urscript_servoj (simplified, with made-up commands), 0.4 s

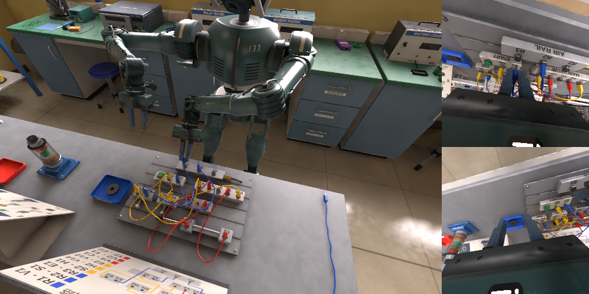R joints 89 87 -87 137 75 -78 52, 370 -319 176, 36 0 -93, 0 100 0, 40. L joints 91 -12 -113 97 51 -84 119, 411 -123 88, 65 0 -76, 0 100 0, 13. Torso joints 388. Base. Camera 860 141 710, -65 -17 -74, -27 96 1
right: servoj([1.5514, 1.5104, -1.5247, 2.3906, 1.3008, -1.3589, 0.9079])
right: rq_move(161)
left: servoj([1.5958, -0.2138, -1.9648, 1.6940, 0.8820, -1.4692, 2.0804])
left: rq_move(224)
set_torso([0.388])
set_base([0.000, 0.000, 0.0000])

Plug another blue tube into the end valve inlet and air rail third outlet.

right: servoj([1.5514, 1.5087, -1.5245, 2.3903, 1.3002, -1.3606, 0.9096])
left: servoj([1.5835, -0.2254, -1.9826, 1.6892, 0.8603, -1.4755, 2.0969])
left: rq_move(254)
